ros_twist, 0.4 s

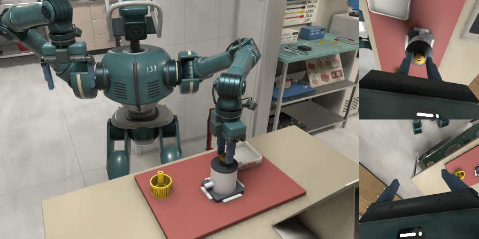R 379 -174 304, 0 0 -100, 0 100 0, 110. L 561 257 144, 0 0 -100, 96 27 0, 37. Base. Camera 1231 72 642, -87 8 -49, 9 100 -1

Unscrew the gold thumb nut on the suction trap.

right_twist: {linear: {x: 0.000, y: 0.000, z: 0.000}, angular: {x: 0.00, y: 0.00, z: 0.00}}
right_gripper: {position: 0.110}
left_twist: {linear: {x: 0.000, y: -0.001, z: 0.000}, angular: {x: 0.01, y: -0.01, z: -2.25}}
left_gripper: {position: 0.037}
cmd_vel: {linear: {x: 0.000, y: 0.000}, angular: {z: 0.000}}
